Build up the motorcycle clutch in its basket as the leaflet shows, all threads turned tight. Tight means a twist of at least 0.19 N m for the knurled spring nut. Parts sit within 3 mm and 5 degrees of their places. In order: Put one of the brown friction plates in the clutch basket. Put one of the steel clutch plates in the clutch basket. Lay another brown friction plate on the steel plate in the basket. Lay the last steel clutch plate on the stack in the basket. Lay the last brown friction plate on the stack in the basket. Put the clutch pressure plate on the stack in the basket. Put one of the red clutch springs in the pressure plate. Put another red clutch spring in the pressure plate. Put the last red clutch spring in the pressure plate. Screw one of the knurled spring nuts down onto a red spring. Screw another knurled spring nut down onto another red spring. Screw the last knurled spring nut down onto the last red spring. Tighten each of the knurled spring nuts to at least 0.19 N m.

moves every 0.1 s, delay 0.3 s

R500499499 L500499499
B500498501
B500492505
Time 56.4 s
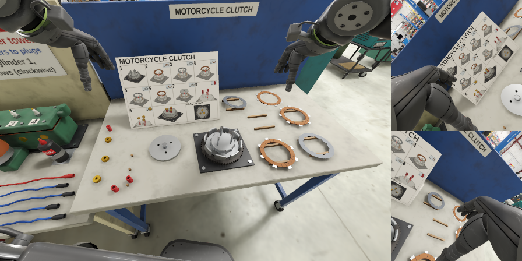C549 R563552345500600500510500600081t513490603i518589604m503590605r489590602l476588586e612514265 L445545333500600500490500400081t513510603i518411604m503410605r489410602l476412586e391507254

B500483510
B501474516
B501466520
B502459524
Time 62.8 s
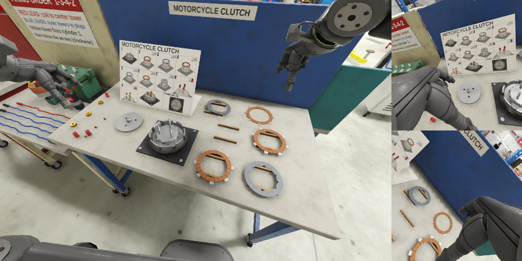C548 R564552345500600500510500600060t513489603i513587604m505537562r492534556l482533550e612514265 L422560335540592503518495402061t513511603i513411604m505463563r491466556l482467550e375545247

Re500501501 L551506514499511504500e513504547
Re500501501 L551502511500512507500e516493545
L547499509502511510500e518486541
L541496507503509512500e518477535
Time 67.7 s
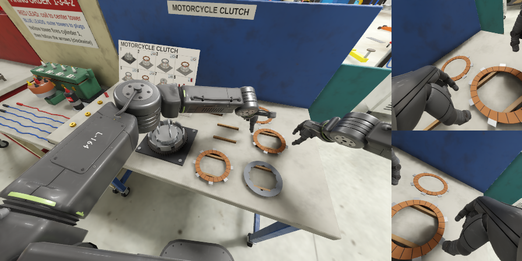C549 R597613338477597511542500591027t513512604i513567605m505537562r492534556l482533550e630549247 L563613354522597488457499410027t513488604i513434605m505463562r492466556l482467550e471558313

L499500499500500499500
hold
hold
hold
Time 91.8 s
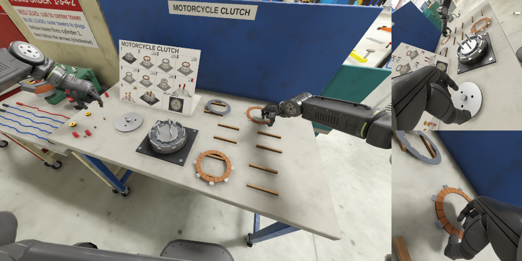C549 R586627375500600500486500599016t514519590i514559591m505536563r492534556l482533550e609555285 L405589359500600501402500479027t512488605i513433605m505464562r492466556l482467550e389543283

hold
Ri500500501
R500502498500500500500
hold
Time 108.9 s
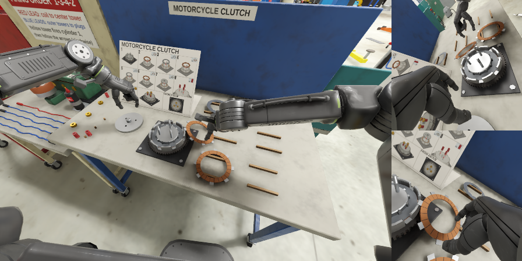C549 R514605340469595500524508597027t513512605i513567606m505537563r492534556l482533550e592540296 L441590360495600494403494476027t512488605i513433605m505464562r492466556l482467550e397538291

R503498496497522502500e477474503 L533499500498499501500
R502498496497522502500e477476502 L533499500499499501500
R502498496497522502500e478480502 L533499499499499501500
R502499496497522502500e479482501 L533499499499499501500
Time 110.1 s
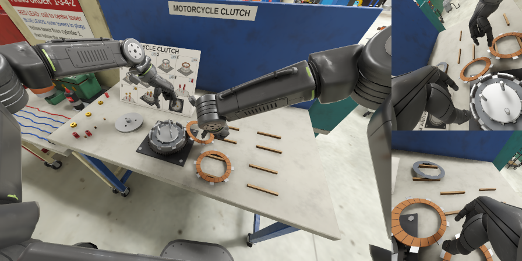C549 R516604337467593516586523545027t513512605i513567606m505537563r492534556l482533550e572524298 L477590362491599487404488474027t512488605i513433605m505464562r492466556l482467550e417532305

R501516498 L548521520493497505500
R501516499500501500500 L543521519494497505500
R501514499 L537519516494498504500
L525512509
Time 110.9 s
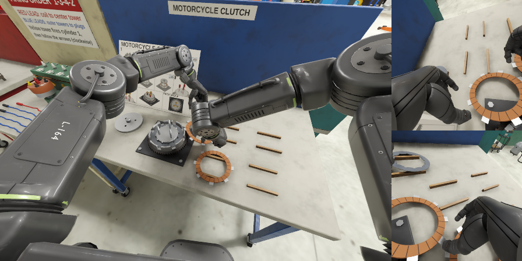C549 R516613336468592521592525529027t513512605i513567606m505537563r492534556l482533550e569529300 L505601372483594471408474472027t512488605i513433605m505464562r492466556l482467550e455546315

R500500500
hold
R499501499500500501500 L499503498500500501500
R498505499499500503500 L497513497499500503500
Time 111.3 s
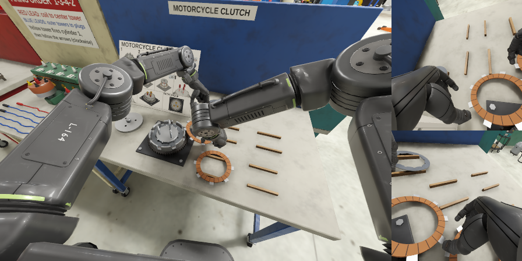C549 R516613336468592521592525529027t513512605i513567606m505537563r492534556l482533550e570529301 L505601373483594472408474471027t512488605i513433605m505464562r492466556l482467550e456546315

R496509499499500505500 L496523497499500505500
R496511500499500507500 L495529497499500506500
R496512500499500507500 L495530497499500506500
R496511499499501506500 L496528497499500506500
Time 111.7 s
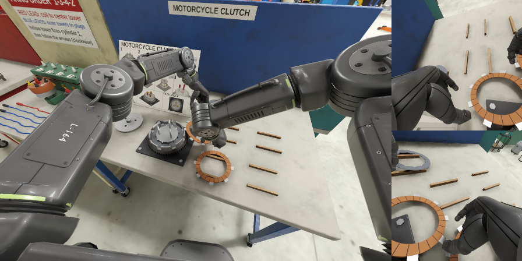C549 R515614336466592520592528529027t513512605i513567606m505537563r492534556l482533550e570531301 L505604373481594471408472471027t512488605i513433605m505464562r492466556l482467550e457548316

R495510499499501504500 L496524496499500505500
R494510500499500503500e502514503 L495519495
R495509500e502515503 L495512495
Re502512502
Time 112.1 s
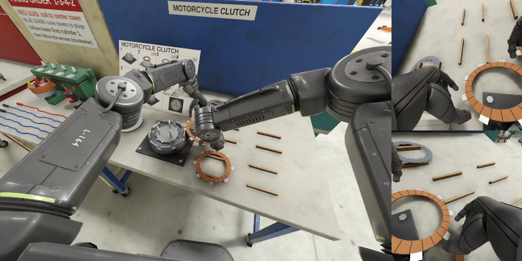C549 R514618336459589519589535528027t513512605i513567606m505537563r492534556l482533550e572535302 L503615372474592469411465472027t512488605i513433605m505464562r492466556l482467550e462555315

R499502499 L499501497
hold
hold
hold
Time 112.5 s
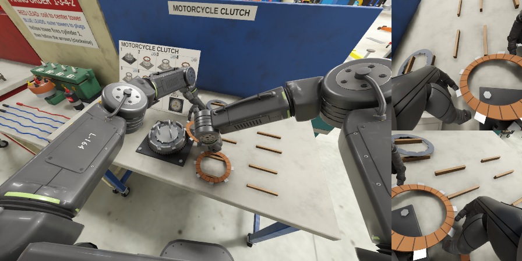C549 R512621337457589518589537528027t513512605i513567606m505537563r492534556l482533550e572539302 L502619371472591469411463472027t512488605i513433605m505464562r492466556l482467550e461556315

hold
hold
R499500499 L499499497
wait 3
R499499502 L500499495
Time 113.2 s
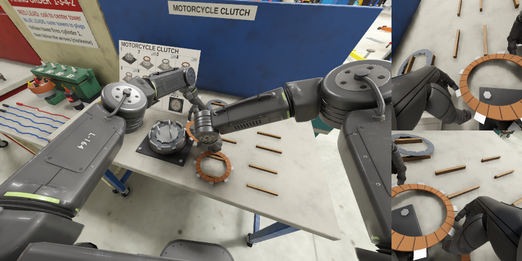C549 R512621337457589518589537528027t513512605i513567606m505537563r492534556l482533550e572539303 L502619371472591469411463472027t512488605i513433605m505464562r492466556l482467550e460556315

R499499505 L501499492
R498499506 L501499490
R498499505 L501499491
R499499503
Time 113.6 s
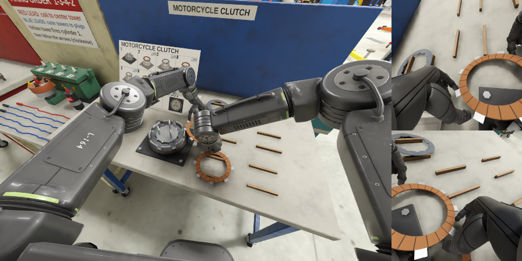C549 R511621337457589518589537528027t513512605i513567606m505537563r492534556l482533550e571539303 L502619371472591469411463472027t512488605i513433605m505464562r492466556l482467550e458555315

R500497502501500499500 L500498496i500501500
R500493501501500497500t501500500i500499500 L500494496500500498500t501500499i501501500
R499488500502500495500t502500500 L500489497501500495500
R499484500502500493500i501499500e488485499 L499486497501500493500t502500499i502502500
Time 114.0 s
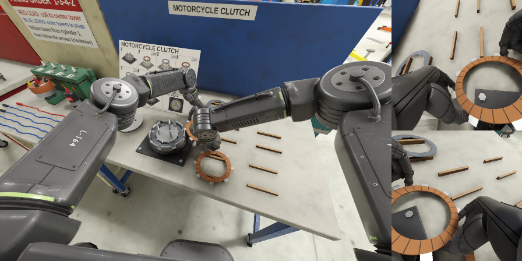C549 R511621339457589518589537528027t511512605i512567605m505537563r492534556l482533550e571539303 L502619369472591469411463472027t512488605i512432605m505464562r492466556l482467550e456554316

R499483500502499492500t503500500e484480498 L498485497501499491500
R500484500502498491500e480477497 L496484496502498490500
R501484501503496490500i501499500 L496484496503496489500i502501501
R501484501504494489500t503501500 L495485495503495489500t503500501e470490496
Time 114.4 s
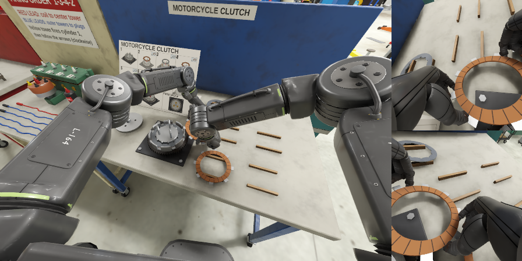C549 R511617339463591520591531529028t511512605i512567605m505537563r492534556l482533550e567534302 L502616369478593470409469471027t511488604i512433605m505464562r492466556l482467550e450551316

R502485501504493488500t504501500e482483496 L495486495503494489500i502502501
R503485502503494488500i502499500e479479494 L495487495503494489500i502502500
R502484502503493489500e481482494 L496487495502493489500
R502483502503492490500t505501500e487484494 L495486495502492489500
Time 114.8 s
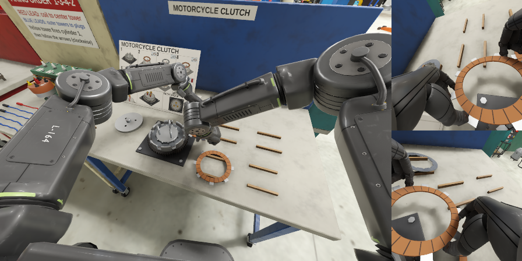C549 R512612339473594521592518535028t511511604i512567605m505537563r492534556l482533550e561527301 L501610368492596473408482465027t512488604i512433606m505464562r492466556l482467550e439547315

R503482502502490491500i502499500 L494485494501491491500
R505481503502488494500t505502500i502498500 L493484493501489494500
R506481504501486497500 L493483492501486497500
R506481505501485499500 L493482492500485499500
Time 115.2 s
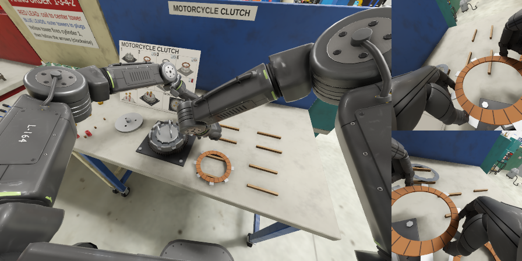C549 R513607340484596523590505543028t512511604i512567605m505537563r492534556l482533550e557521299 L499606368507597476410496456027t512489605i512433605m505464562r492466556l482467550e429545312

R505482505501484500500 L492482491500485499500
R500485505501484500500t505502500 L488485490500485499500
R495488504500484500500e515499497 L483489489500484500500
R489492503500483500500i501499500 L477494487500484500500t502499500
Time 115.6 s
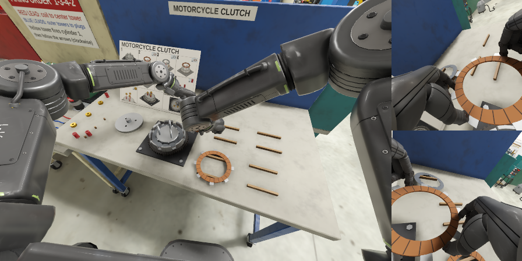C549 R515601341485597521581500558027t512512604i513566605m505537563r492534556l482533550e562516296 L496600366515597479419500441027t512488605i512433605m505464562r492466556l482467550e421539308

R485495503500483500500 L474496486500484500500
R483497503500483500500 L473497485500484500500e478486482
R482498503501483500500e504508504 L473498485499483501500e478489482
R482498503501483501500e507513506 L473498485499483501500e479491481
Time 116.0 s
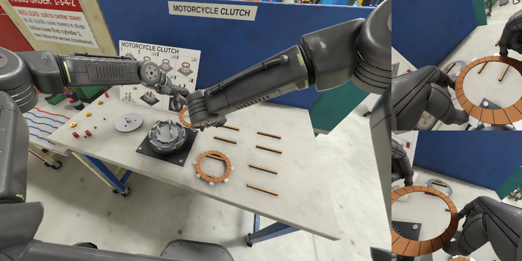C549 R512597342481597517568500574027t512512604i513566605m505537563r492534556l482533550e566515295 L489596363519597483433500426027t513488605i512433605m505464562r492466556l482467550e414530302

R481498503500483501500t505503500e507514506 L474498485500484500500e479493481
R480498503500483501500e505515506 L473498484500484500500i502503500e478497480
R477498502500483501500 L472499483500484500500e475504479
R473498501501484501500 L469499483500484500500t502499499e472511477
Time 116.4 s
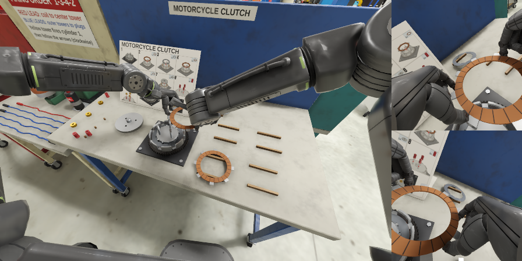C549 R506596343478597513551500586027t512512604i513566605m505537563r492534556l482533550e568519297 L479596359522597487450500413027t513488605i513433605m505464562r492466556l482467550e406526295

R470500501501484500500 L467501483500485500500e468522475
R469506500500486500500 L468506484500487500500e470529476
R472512500500488501500i500499501 L472513486500489501500t502500500e475532480
R482522500e493528511 L482522491500493501500e485531490
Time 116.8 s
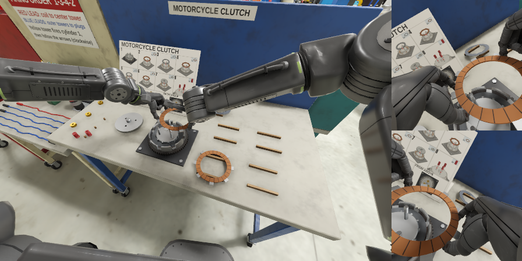C549 R497596344475597508532500595027t512512604i513566605m505537563r492534556l482533550e566522298 L468596353525597492469500405027t513488604i513433605m505464562r492466556l482467550e395530286

R492529500e498533512 L493529495e493528499
R498529500t506503501 L500529497t502500501e499522504
R500523499 L502524498e500516504
R499513498i501499499 L502514498
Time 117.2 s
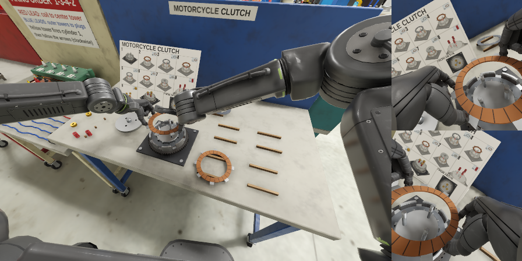C549 R489602344475597505519500598027t512512604i512567606m505537563r492534556l482533550e563529302 L458601350526597495481500402027t513488604i513433605m505464562r492466556l482467550e388541281

Rt506504500 Li502503499
Ri501500499 Lt501500500
R500500499500500500500
hold
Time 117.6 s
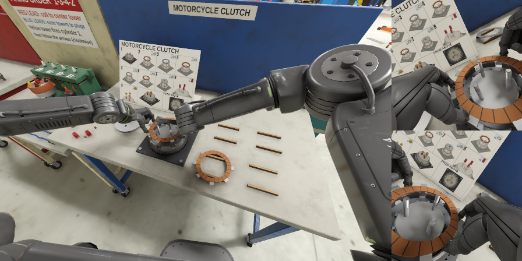C549 R489609344474596505519500598027t512511605i513566606m505537563r492534556l482533550e562534303 L458609349525597495482500402027t513488605i513433605m505464562r492466556l482467550e388545281

Rt506503499
Li501502501
R500500499i500499500 L502501499500501500500
R502502498500501500500e502509502 L501503499
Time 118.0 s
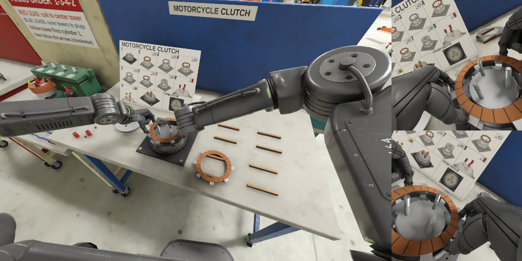C549 R489609344474597505519500598027t512512605i513567605m505537563r492534556l482533550e562534303 L458609350525597495482500402027t513488605i513434604m505464562r492466556l482467550e388545281

R503503498i500499501e505511502 L500503500500502500500
R504502498e506512502 L499502500
R505500498e506508501
R504500498500501500500t502502500i499501500 L498500499t499500500
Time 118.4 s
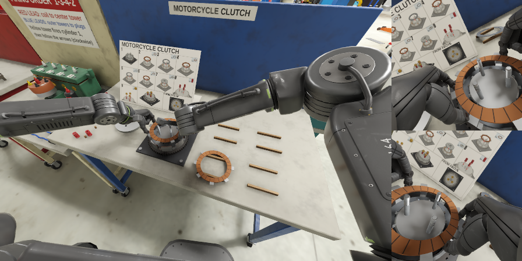C549 R489610344474597505519500598026t514513604i513566605m505537563r492534556l482533550e564536304 L458610350526597495481500402027t513488605i513433605m505464562r492466556l482467550e388545281

R504500498 L498499499
R504500499t499500500 L498499500
R504499499 L498499500
Rt497498500i500500499 Li499499500
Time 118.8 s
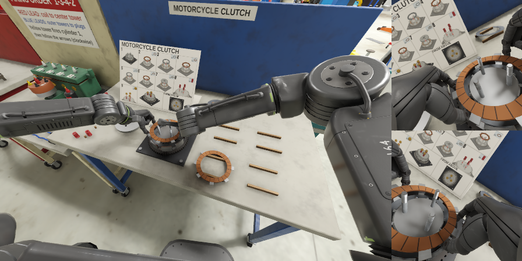C549 R490610344474597505520500598025t517514604i513566606m505537563r492534556l482533550e565538304 L457610350526597495480500402026t514488605i514435605m505464562r492466556l482467550e387545281

Rt497498500 L500499499i499498500
hold
hold
hold
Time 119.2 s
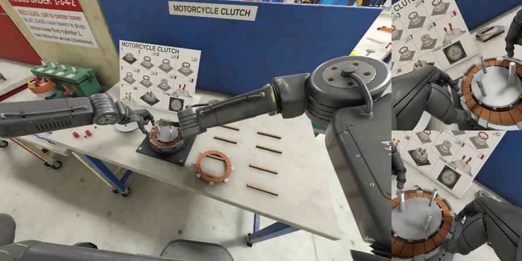C549 R491610344475597505520500598025t515513604i512567605m505537563r492534556l482533550e566538304 L456610350526597495480500402026t513488605i513435605m505464562r492466556l482467550e387545280

hold
hold
L502499500
R502499499
L502499499
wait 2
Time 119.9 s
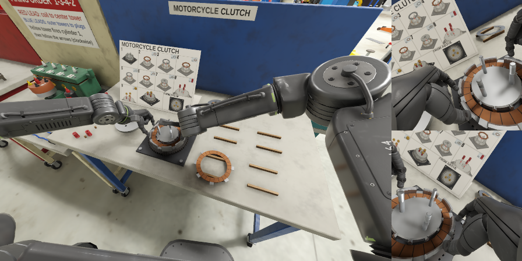C549 R491610344475597505520500598027t513512604i512567605m505537563r492534556l482533550e566537304 L456610350525597495480500402027t513488605i513434605m505464562r492466556l482467550e387545281

R501496498 L501496499
R503480498 L498480500
R508463497 L493461501500500501500
R522455491500501497500e520469488 L479453505501501504500
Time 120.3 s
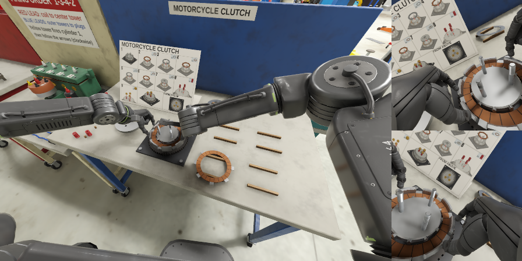C549 R491610344475597505520500598027t513512604i512567605m505537563r492534556l482533550e566537304 L457610350525597495480500402027t513488605i513434605m505464562r492466556l482467550e387545281

R536457486499502493500e526467484 L465457510502502507500
R544468484498503491500e528471482 L457469513502503509500
R543481485497502490500e523473482 L457481514502502509500
R530491490 L471490510501501507500
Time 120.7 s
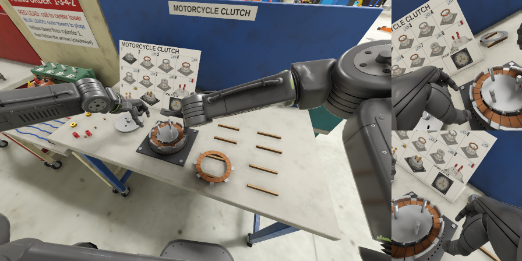C549 R498596342478597505521499598027t513512604i512567605m505537563r492534556l482533550e573528300 L449596353521598496479500402027t513488605i513434605m505464562r492466556l482467550e385542276

R515496494499501496500
L497498500
hold
hold
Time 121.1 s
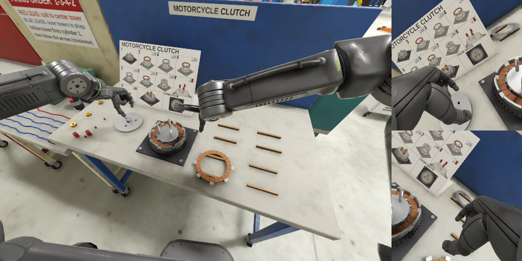C549 R510591338487599503523500597027t513512604i512567605m505537563r492534556l482533550e579521295 L437591357513599497477500403027t513488605i513434605m505464562r492466556l482467550e384542273

Ri500500501
Rt499497501i500503501
Rt499490501i500510501
Rt499483501i500517500
Rt500481499i501517499
Ri501512498
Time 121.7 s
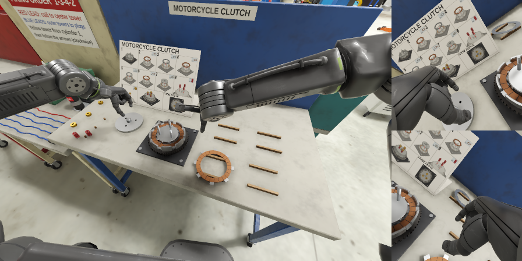C549 R510591338487599503524500597029t513511605i512568606m505537563r492534556l482533550e579520295 L437591357513599497477500403027t513488605i513434605m505464562r492466556l482467550e383542273

Rt501493498
Rt500497499i500503499
hold
hold
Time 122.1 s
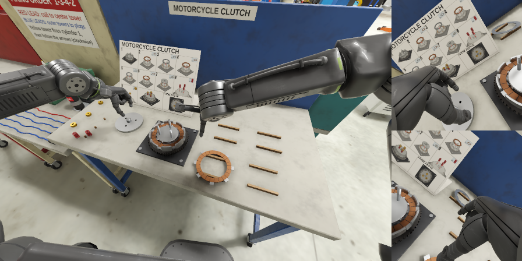C549 R510591338487599503524500597058t513492604i513587605m505537563r492534556l482533550e579520295 L437591357513599497477500403027t513488605i513434605m505464562r492466556l482467550e383542273

R508504512500495499500t500508500i500494501 L495499500501507501500
R515509525499490499500t500512497i500489498 L489499500501513501500
R521513533499487498500t500515490i500489495 L484499501501518502500
R522513535500486498500t500513487i500488488e514513500 L482499501501520502500
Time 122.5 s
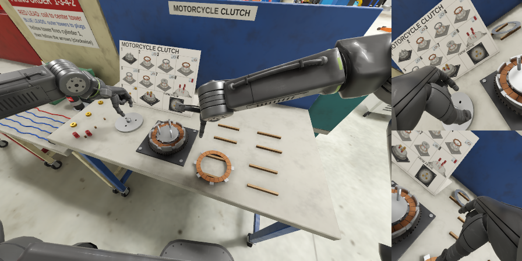C549 R511591339487599503522500598058t513491604i513588604m505537563r492534556l482533550e580521295 L437591357512599497475500403027t513488605i513434605m505464562r492466556l482467550e383542273

R522513535501485498500t500511490i500489489 L481498501501521502500
R521513536501485498500t501511495i501490492 L480498501501521502500
R521513536501485497500t501509498i501491497 L481498500501521503500
R522514536501485497500t500505499i500495498m500500499r500500499l500500499 L481498501502521503500
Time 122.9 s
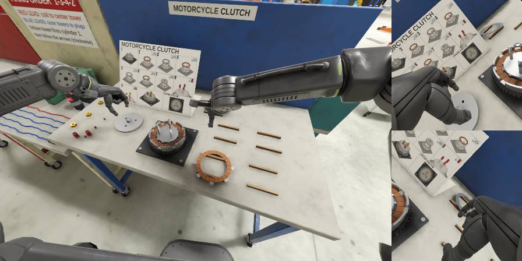C549 R518596351490599500505501600032t513509592i513570595m505537563r492534556l482533550e585526295 L430591357509599495452500412027t513488605i513434605m505464562r492466556l482467550e382544272

R522514536501485498500t500500499i500498500 L481498501502521502500
R522513536501485498500t500501500i500498500 L481498501502521502500
R521513536501485498500e495521507 L481499500502521502500e505498510
R521513535501486497500t500501500i500497500 L481498500502521502500e507496512
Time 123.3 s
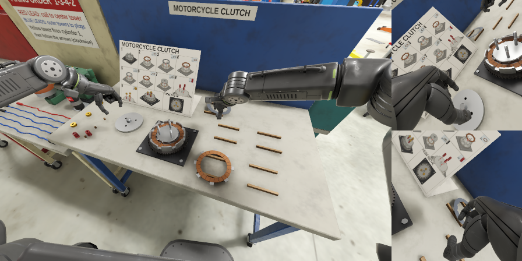C549 R525602365493600498486501599020t513517590i514562591m505537562r492534555l482533550e587533296 L422590358505600495431500428027t513488605i513434605m505464562r492466556l482467550e383545273

R521513535502486497500t500507498i501491497m500500498r500500499l500500499 L481498500502521501500
R521514535502486498500t500501500i500500501m500500501r500500501l500500501 L481498500503521501500
R519519532502486498500t500499501i499502501m500500501 L481499501503521501500
R517525528502488499500t500497501i499505501 L481499501502521502500
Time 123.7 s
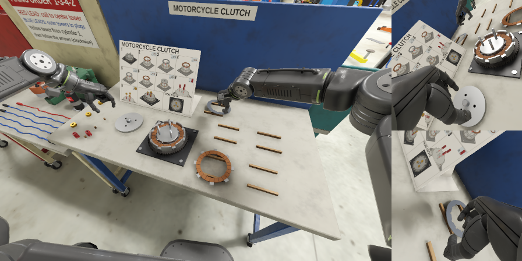C549 R533607378497600498468501595016t514519590i514558591m505537562r492534555l482533549e585541299 L415590358502600497414500448027t513488605i513434605m505464562r492466556l482467550e385544276

R512530519501492499500i500502500 L483499500502519501500
R507532510501495499500 L487498499501515501500e512493515
R503522503 L492498499501509501500e510489512
Le506493507
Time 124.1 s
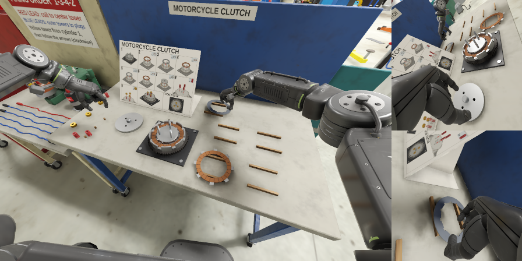C549 R539615389499600499454501589018t514518591i514561591m505537562r492534556l482533550e579555302 L408590359501600499404500472027t513488605i513434605m505464562r492466556l482467550e388545281

hold
hold
hold
hold
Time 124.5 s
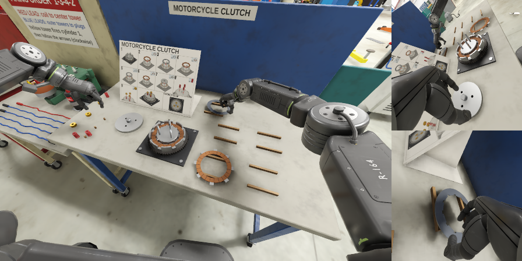C549 R540621391500600499452500588018t514518591i514561591m505537562r492534556l482533550e576560303 L405590359500600500402500480027t513488605i513434605m505464562r492466556l482467550e390543284

hold
hold
hold
R500499497
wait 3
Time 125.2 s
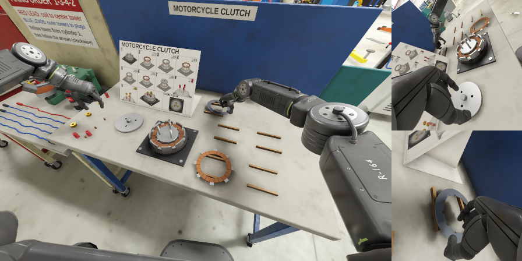C549 R539621391500600499452500588018t514518591i514561591m505537562r492534556l482533550e577560303 L405590359500600500402500480027t513488605i513434605m505464562r492466556l482467550e390543284

R502501498498500505500
R503504498497500509500
R504507498496500512500
R503509498496500511500
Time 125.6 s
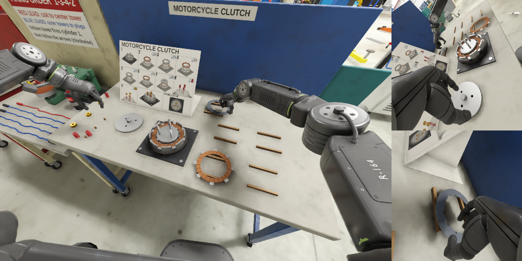C549 R539621390499600499452500588018t514518591i514561591m505537562r492534556l482533550e577560302 L405590359500600500402500480027t513488605i513434605m505464562r492466556l482467550e390543284

R502510498497500508500
R501510498
R501507498
hold
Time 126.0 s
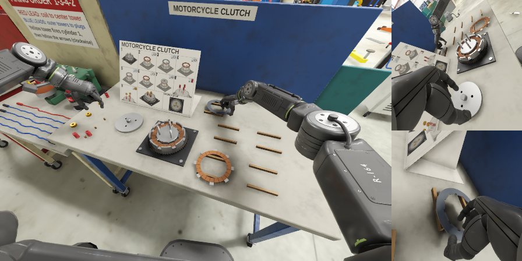C549 R540624390485599494452499588018t514518591i514561591m505537562r492534556l482533550e574566302 L405590359500600500402500480027t513488605i513434605m505464562r492466556l482467550e390543284

hold
hold
Rt500503500i500497500
Rt501505500i501495500
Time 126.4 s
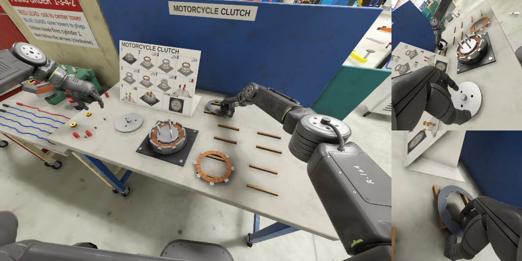C549 R540626390484599493452498588018t514518591i514561591m505537562r492534556l482533550e573568302 L405590359500600500402500480027t513488605i513434605m505464562r492466556l482467550e390543284

hold
Ri501495500
Ri500495500
Rt500501500i500495500
Rt500502500i500497500
Rt500503500i500501500
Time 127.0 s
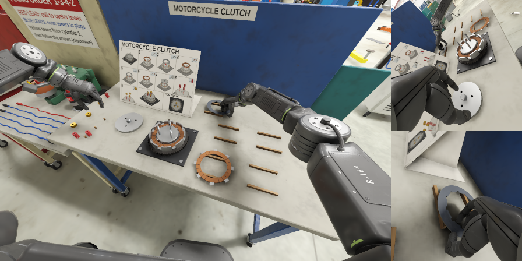C549 R540626390484599493452498588010t514523591i515555592m505537562r492534556l482533550e573568302 L405590359500600500402500480027t513488605i513434605m505464562r492466556l482467550e390543284

Rt500499500i500499500
Rt500503498i501495498m500500499r500500499l501500499
Rm500500498r500500498l501500498
Rt500504498i501495498m500500497r500500497
Rt501505498i501494498l500500498
Rt500506497i501493497m500500497r500500498l500500498
